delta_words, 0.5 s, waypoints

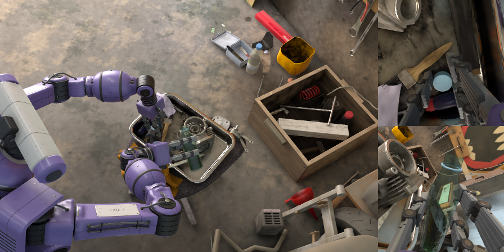R 136 1516 833, 88 22 41, 42 -77 -49, 45. L 8 1666 999, 21 97 -16, -61 0 -79, 32. Camera 2062, 8 85 52, 100 -9 0

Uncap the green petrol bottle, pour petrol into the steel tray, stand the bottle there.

R right 0 tipaway 0 close 6 L left 1 down 2 close 12
